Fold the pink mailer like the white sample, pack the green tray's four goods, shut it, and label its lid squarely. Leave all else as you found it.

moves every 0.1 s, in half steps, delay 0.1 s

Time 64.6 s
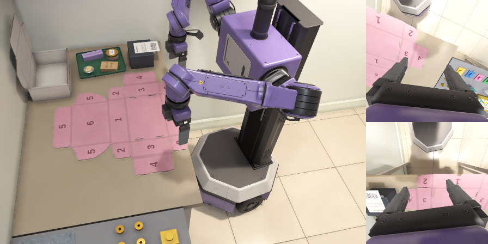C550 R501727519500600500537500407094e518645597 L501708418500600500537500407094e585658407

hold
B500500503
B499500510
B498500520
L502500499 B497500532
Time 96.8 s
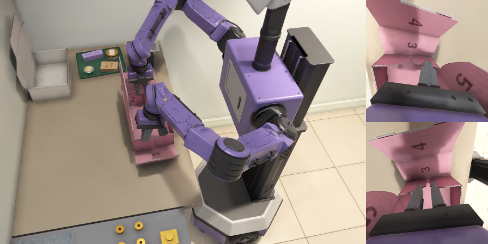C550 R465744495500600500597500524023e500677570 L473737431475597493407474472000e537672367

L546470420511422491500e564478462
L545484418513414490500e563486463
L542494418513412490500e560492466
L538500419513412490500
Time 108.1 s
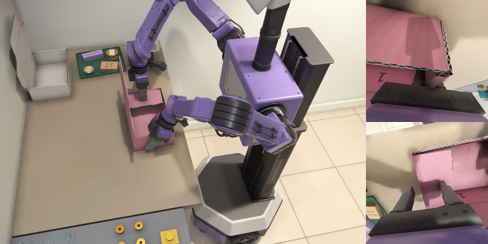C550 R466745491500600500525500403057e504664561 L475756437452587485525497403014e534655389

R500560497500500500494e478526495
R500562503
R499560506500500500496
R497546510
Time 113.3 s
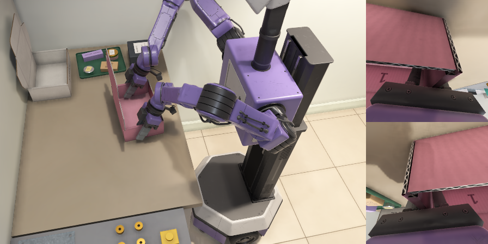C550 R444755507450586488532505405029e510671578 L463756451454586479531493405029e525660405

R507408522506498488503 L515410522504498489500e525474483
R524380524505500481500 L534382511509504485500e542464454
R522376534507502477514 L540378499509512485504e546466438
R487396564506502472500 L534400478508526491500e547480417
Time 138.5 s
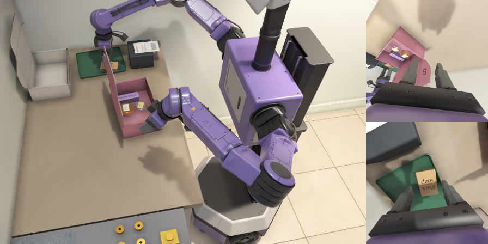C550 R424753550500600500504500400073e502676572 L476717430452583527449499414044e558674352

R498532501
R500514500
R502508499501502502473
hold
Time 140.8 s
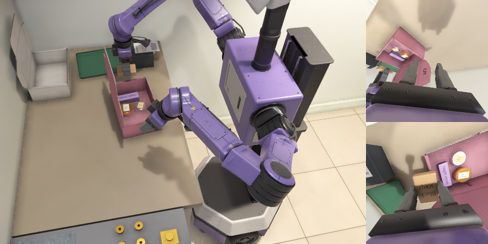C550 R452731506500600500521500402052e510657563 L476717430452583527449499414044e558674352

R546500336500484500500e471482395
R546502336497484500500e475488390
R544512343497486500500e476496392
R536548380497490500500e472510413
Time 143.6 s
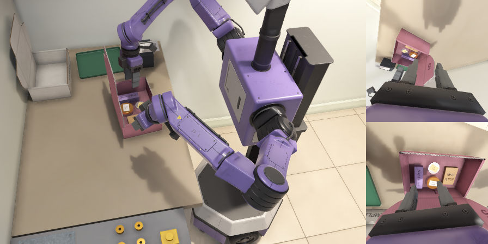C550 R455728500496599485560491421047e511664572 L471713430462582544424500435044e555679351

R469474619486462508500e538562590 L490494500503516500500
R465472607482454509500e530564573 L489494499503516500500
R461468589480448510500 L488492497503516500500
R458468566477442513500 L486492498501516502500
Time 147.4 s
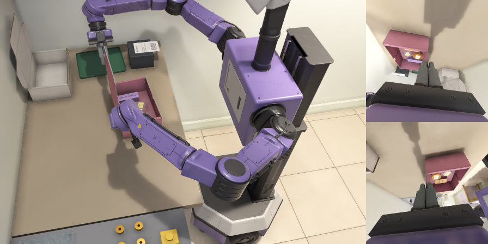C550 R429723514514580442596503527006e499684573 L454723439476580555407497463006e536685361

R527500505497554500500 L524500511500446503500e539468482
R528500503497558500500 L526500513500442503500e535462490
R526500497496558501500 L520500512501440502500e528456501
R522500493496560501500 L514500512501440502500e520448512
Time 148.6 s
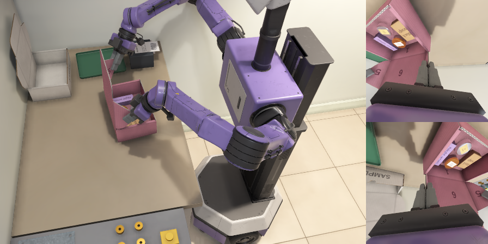C550 R435724506452575454573505432006e520682592 L456723442434575511479496402006e542660372

R494512451487560516500e482450464 L473512495500442520500e474458584
R492512448486560514500e470444450 L471512495503442520500
R489512447484560515500 L468514495503442520500
R486514447484558515500 L467514493505446522500
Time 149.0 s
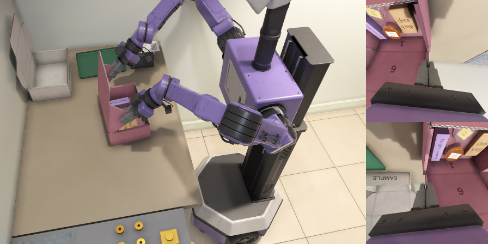C550 R435725498432566469544503410006e516673585 L452725442426566489513497401006e538654386

R484516451482546519500 L469518489504456525500
R481520456483534524500 L471522482502468529500
R480524462485518530500 L473526475498482532500
R480528468487510536500 L475530471492492535500e474512535
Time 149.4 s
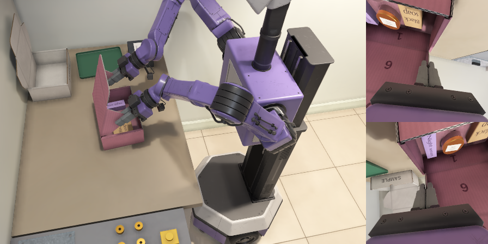C550 R433728491418553480522498403006e508669574 L448727440419553473533503406006e534652398

R485532474488502537500 L480532475487498536500e472518532
R487532480490500539500 L487534480487500536500
R490532485493498539500 L491534482487504536500
R491530489494496538500 L492534483486506534500
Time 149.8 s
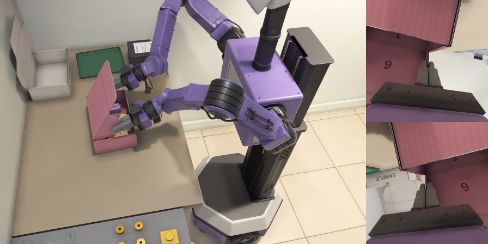C550 R431732487408532478522496403006e501676571 L445732436410532471532504405006e529655404

R494522492497496525500 L494526487489506524500e471530518
R496512495500496513500 L497516492493502513511e478524502
L502508499496502501500e491512489
L510504503496504495500
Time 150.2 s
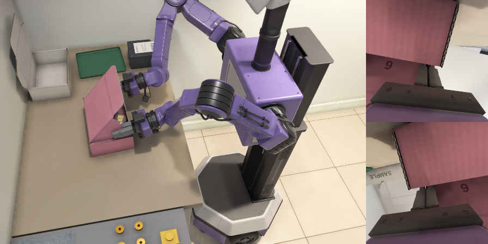C550 R430735486405521476525498403006e498681570 L445735435406520472529502404017e525659406

L544490514
L579480516498504494507e530470484
L590472488503512475500e566452420
L576468451507520451512e610450355
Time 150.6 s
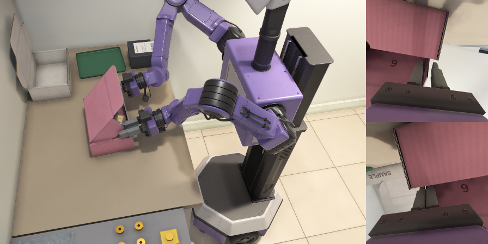C550 R430735487405521475525498403006e499681570 L455733436406524475526499403024e530655402

L546460433506530437500e636458334
R500500497 L526456439505536435500e643466372
L510450454501540440516e626474418
L493438475495542448500e589488448
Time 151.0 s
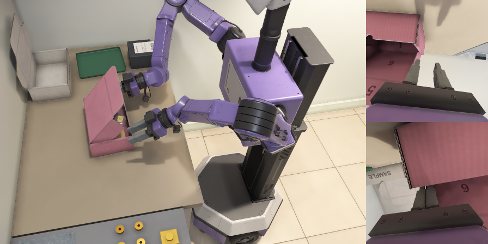C550 R430735486405521476525498403006e498681570 L461727425419557492507496400052e553648379

L480426490490544455500e541518445
L468418498485546458515e495546438
L461408495480554452500e457556452
L458396495478564443511e430546489
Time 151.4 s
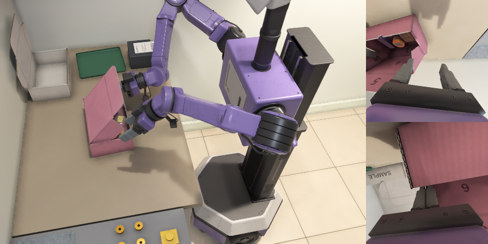C550 R430735486405521475525498403006e499681570 L456713424436577505480490403067e556653370

L456392512480576442500e407534530
L454402536486586447500
L453430570499594463500
L452462601511596479500
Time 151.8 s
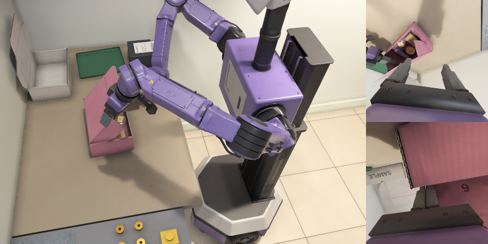C550 R430735486405521476525498403006e499681570 L449696427469593520435495424078e539659378

L453488624521596488500
L455502630526592495503
L467506600523568497500
L483508559514538499500
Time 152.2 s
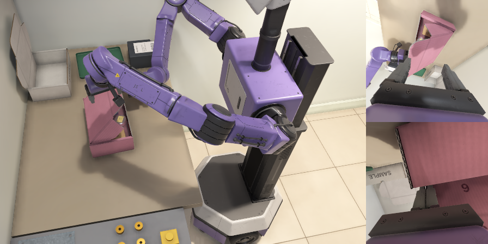C550 R430735486405521475525498403006e499681570 L441694447492590543406507468081e521669395

L495504522
L501502504501502502500
hold
hold
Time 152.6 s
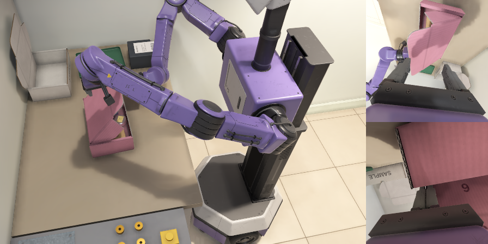C550 R430735486405521476525498403006e499681570 L441695450494589545404507473081e520670398

hold
L499534498
L500566500500498500500e499520463
L511584501e504522446
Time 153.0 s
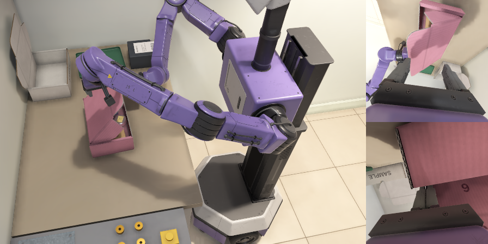C550 R430735486405521475525498403006e498681570 L441699450494589545404507473081e520671395

L522578505e509518444
L522574505
L510574503
L493570498
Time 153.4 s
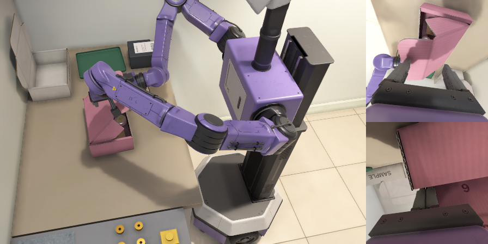C550 R430735486405521475525498403006e498681570 L444711451494589546404508472082e521674387

L481562495496500508497
L481546495493500523500
L486530496488500540486
L492518496486500550500
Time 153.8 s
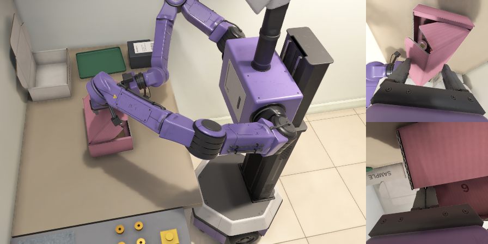C550 R430735486405521475525498403006e498681570 L441720450482589542404494472065e522676384

L492512496484500551483e533480458
L490508497486500544500
L492506499490500536490
L492504499493500523500
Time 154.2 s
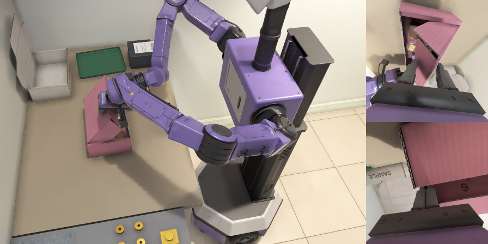C550 R430735486405521475525498403006e498681570 L440721450462585536408470473040e527672378

R500500500500500500511 L497506500496500514495
R503500500501496502500 L500506500498500507500
R510500503504494502500 L501506502498500504500
R546492513504494502500 L501508502499500506500
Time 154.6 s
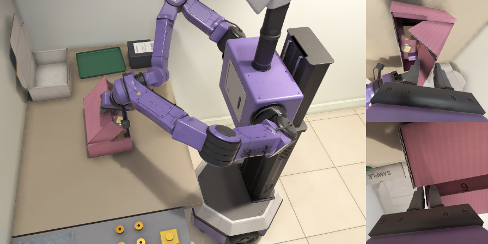C550 R431735487406520474527499404017e499681571 L440721450456583534411463474036e528671377

R578482528505496496507 L504510502497500510500
R571474558509500475500 L510520503495500519500
R538470584514502453505 L517528505489500529500
R507470599512508434500 L519536505487500536500
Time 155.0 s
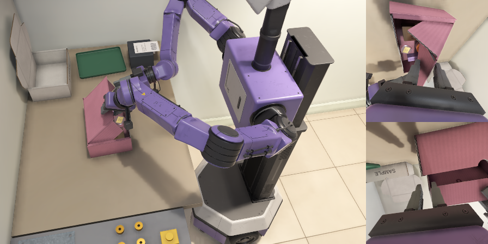C550 R441732495409532475527501404029e509678582 L441723450448579532415454475036e531669376

R497474599504516428500 L519540505487500538500e524470501
R498476591494530431500 L518542504490500539500e517476505
R502482583488544436500e534482511 L518542504488500537500e507490505
R507486576486554440500e516484500 L515540503490500533500e496506498
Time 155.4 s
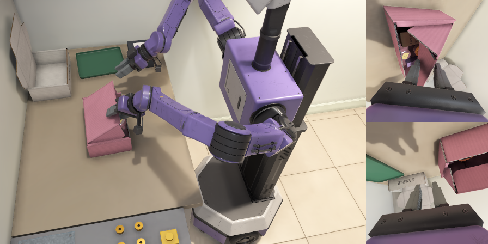C550 R441727513427568488508491401029e522672589 L445731451429566526429432480036e534665376

R510492571484558444503 L512534503493500526500e491516495
R514492566483556450500e501480489 L512526503500500497500e497498505
R514492560483554452500e495488491 L515518503508500465512e503484513
R513492559484552454500e494490489 L518508504517498441500e500498503
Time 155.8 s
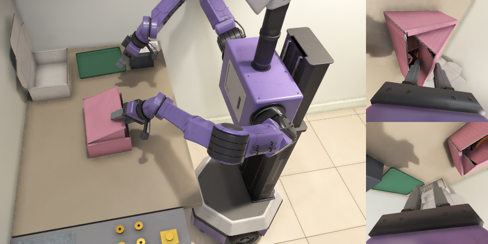C550 R443726522446584500477485404032e523671589 L447735451429565526430431480044e533665377

R512492557485552456500e493486485 L522500508521498427500e487528490
R512492557487554454500e495478481 L523500510523500426517
R513490556484556451500e494476479 L523506510522504431500
R516488559483558450500e491476476 L518512506520504441505
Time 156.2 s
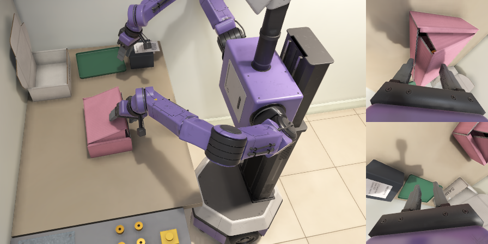C550 R445725533475597504441488420032e522668586 L451735453463585536408472473072e530671375

R517486560483560450500e489480476 L512520506516502449500
R514488553485554456500 L505524503512500457500
R509492534489534470500 L502528503508500468500
R504496515496516485500 L501526502505500478500
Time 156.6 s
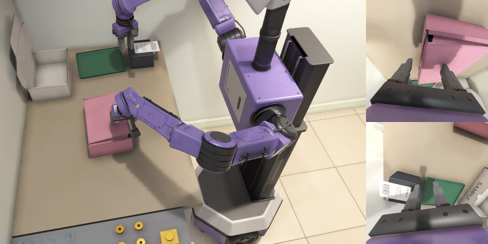C550 R447723541498600500420499440032e521665583 L452738453482589543404494472072e526677376

hold
hold
R496504498500500500500
hold
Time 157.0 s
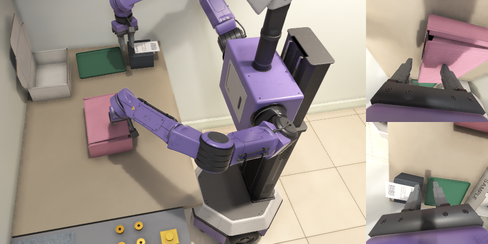C550 R448722541500600500419500441032e520665582 L452737453484588544404497472072e525678377

hold
R483512475503478513494 L499488488502478496486
R468522449508458527489 L496456472506454498474
R457530429511440537500 L493450455508432501500
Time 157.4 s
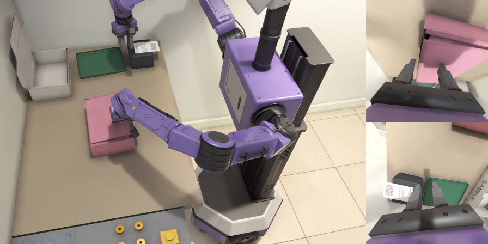C550 R445725538494600501425496434021e520665582 L452736452481588543407498463046e527675376

R458526421512436541495e478516497 L491462443511424507487
R458526418511434543500e476520499 L490490436509422508500e554442485
R456528418511434543494e476522499 L489506435509422508488e552442498
R454528416511432543500e475520494 L485512433509422508500e546436517
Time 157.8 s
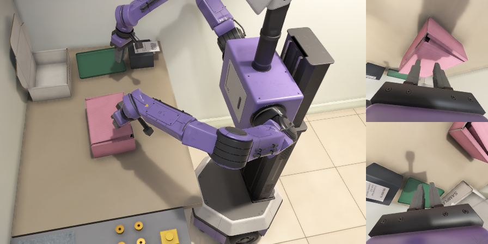C550 R438729525470595501457488411010e516668581 L450731442459585534433498426021e537665373

R456528415511432543497e475522494 L487512432507422509488e542426541
R460526414511432543500e474522493 L490512432507420509500e536420566
R460528414511434543495e473524491 L492516432507420509491
R463538412509438541500e468526485 L491530441509420508500
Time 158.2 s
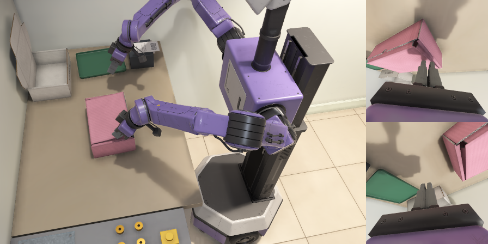C550 R431734511449586492497489401000e511671579 L448734430443581515474499404000e543652382

R469554410508442537500e461528480 L492546451507422509500
R484578418505460526500e455528469 L490576475507428509500
R498594430502476516500e453526460 L490594497506436508500e463502725
R508576445e462516461 L492580519505458506500e464526658
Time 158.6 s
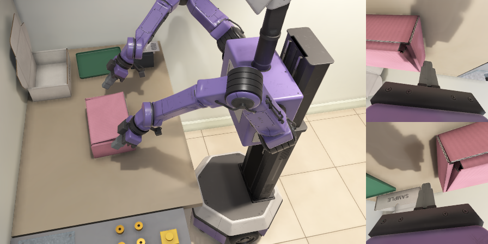C550 R427745497439577481524495403000e504676574 L446745424437577493516504401000e541645414

R511542456e474506467 L492544529502478503500e476524573
Re488500481 L497516522e487512516
R508500484500500500500 L500502513
R504498492
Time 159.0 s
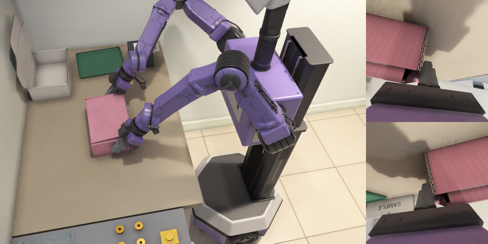C550 R429751492439576480526495403000e501676570 L446750427437577487526505403000e538648422

hold
hold
hold
R497490492503500488500 L492492509504500489500
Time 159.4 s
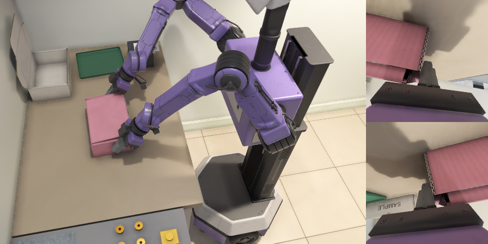C550 R429751492439576480526495403000e501676570 L446750427437577487526505403000e538648422

R491480492507500474500 L486482508509500475500
R484470490510500461500 L481474505513500462500
R482466484511500456500 L480472500515500455500
R482464484511500453500 L480470500516502452500
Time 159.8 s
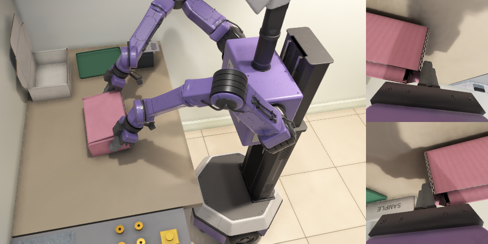C550 R426747492453587485525496403000e499673565 L443747427451587490527504404000e533653402

R480466485511500453500 L478470502516502452500
R479468486511500453500e464514422 L477472503514502453500
R476472483510500454500e462522413 L474474500514500453500
R476474483511500456500e462530403 L474476500515500455500
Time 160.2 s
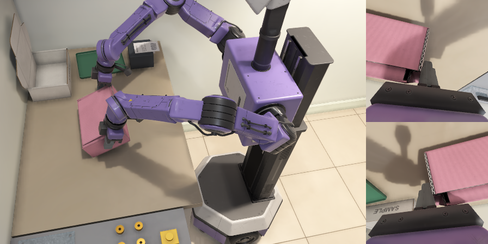C550 R422742491479597492523497403000e493675553 L439743426477597497529504404000e525664395

R476476483509500460500 L473478501515500458500
R478480485508500465500 L477482503513502464500
R485486484506500472500 L482488504512502473500
R493490488 L491492505508502484500
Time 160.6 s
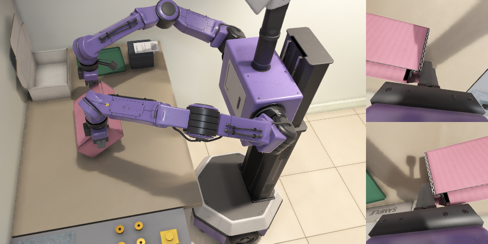C550 R418739489501600497523497403000e488681536 L435740424499600503529504404000e516676400

R501494489 L498496507503500495500
R512500496496502514500 L510502513497500512500
R524508499492502529500 L521506514492500529500
R534514501487500541500 L529512518491502540500
